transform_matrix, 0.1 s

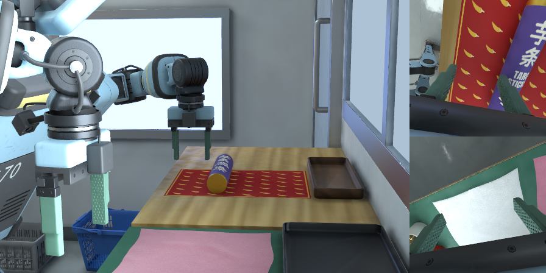R 439 -361 137, 0 0 -100, 0 100 0, 110. L 338 410 70, 1 0 -100, 98 18 1, 67. Base. Camera 813 -1035 391, -29 94 -18, 96 29 -1
right matrix: -1.000 0.000 0.000 0.439 0.000 1.000 0.001 -0.361 0.000 0.001 -1.000 0.137; gripper: 0.110
left matrix: -0.178 0.984 0.005 0.338 0.984 0.178 0.002 0.410 0.001 0.006 -1.000 0.070; gripper: 0.067
base: 0.000 0.000 0.000

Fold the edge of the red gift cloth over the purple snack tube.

right matrix: -1.000 0.000 0.000 0.439 0.000 1.000 0.000 -0.362 0.000 0.000 -1.000 0.137
left matrix: -0.178 0.984 -0.002 0.323 0.984 0.178 0.002 0.407 0.002 -0.001 -1.000 0.050
